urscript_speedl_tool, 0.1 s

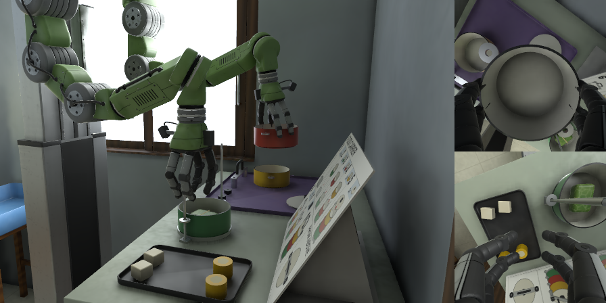R -73 226 730, 1 100 0, 53 -1 85, 35, tips 18 -26 146, 18 25 146, -18 25 146, -18 -26 146. L 153 139 1104, 17 98 5, 28 0 -96, 126, tips 19 73 145, 18 -74 145, -18 -72 146, -18 72 146. Base. Camera 384, 0 19 98, 100 -1 0

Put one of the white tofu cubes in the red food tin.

speedl(in_tool([0.025, -0.163, 0.066, 0.01, 0.00, 0.79]), a=5) # right
rq_move(190) # right
set_thumb([0.000, 0.016, -0.007]) # right
set_index([0.000, -0.030, -0.008]) # right
set_middle([0.000, -0.030, -0.008]) # right
set_ring([0.000, 0.020, -0.003]) # right
speedl(in_tool([-0.240, 0.172, -0.161, -0.01, 0.00, 0.11]), a=5) # left
rq_move(21) # left
set_thumb([0.000, 0.000, 0.000]) # left
set_index([0.000, 0.000, 0.000]) # left
set_middle([0.000, 0.000, 0.000]) # left
set_ring([0.000, 0.000, 0.000]) # left
set_base([0.000, 0.000, 0.00])
